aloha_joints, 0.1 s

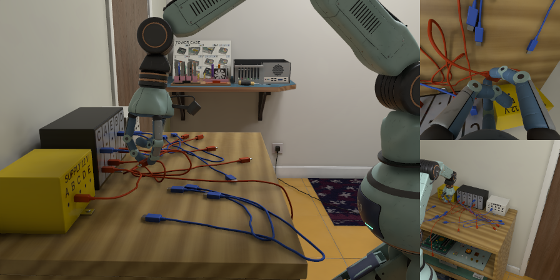R joints -10 29 83 9 52 -56, 555 135 899, 9 18 -98, 50 84 20, 18, tips 0 28 102, 11 1 143, -12 1 143. Torso joints 185. Base. Camera 405 944 1160, 2 -96 -26, -100 -2 -1
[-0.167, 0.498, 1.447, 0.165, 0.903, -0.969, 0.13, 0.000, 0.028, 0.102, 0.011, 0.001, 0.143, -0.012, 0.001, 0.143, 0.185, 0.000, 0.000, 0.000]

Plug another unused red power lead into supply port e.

[-0.242, 0.580, 1.299, 0.136, 0.953, -0.871, 0.02, 0.000, 0.029, 0.103, -0.007, 0.000, 0.132, 0.007, -0.001, 0.133, 0.185, 0.000, 0.000, 0.000]
